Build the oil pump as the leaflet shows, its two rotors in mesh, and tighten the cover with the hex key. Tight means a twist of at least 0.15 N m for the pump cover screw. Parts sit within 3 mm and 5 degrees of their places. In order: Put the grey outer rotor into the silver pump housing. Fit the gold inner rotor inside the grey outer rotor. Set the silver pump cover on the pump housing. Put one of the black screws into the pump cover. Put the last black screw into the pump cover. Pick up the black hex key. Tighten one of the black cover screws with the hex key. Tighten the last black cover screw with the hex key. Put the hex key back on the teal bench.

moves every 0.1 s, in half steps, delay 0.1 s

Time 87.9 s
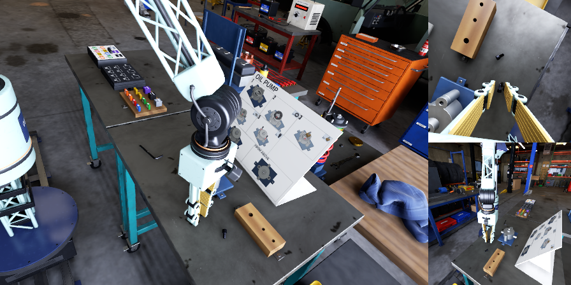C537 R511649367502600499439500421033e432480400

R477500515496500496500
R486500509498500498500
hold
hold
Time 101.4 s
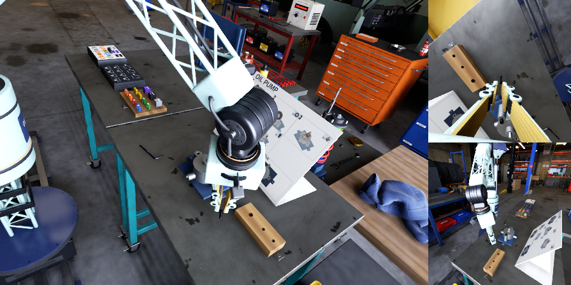C537 R528637370507595529401504510012e434490388

R478478543542510490500
R478478543542510490500
R480478543539512488500
R480478541539514488500
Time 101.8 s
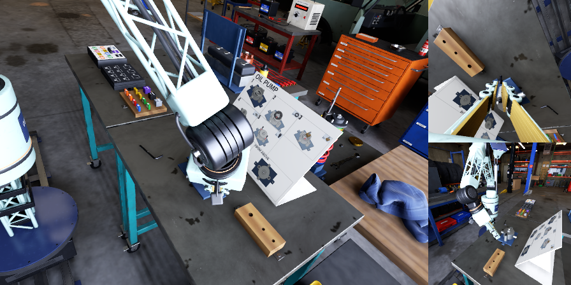C537 R523633379516584552402507519012e429488381

R480476541539514488500
R480478541539514488500
R480478541537514488500
R482478541535516488500
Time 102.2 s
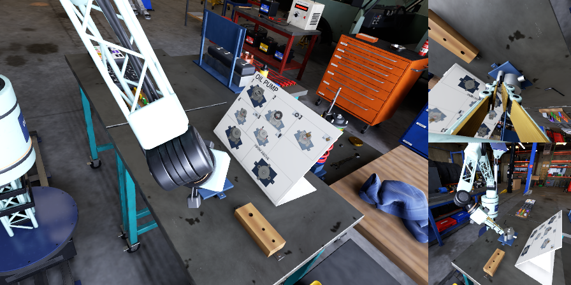C537 R519628388530567569406510531012e424487375

R480476541535518488500
R480478541533520488500
R480478541533522488500
R480478543532524490500
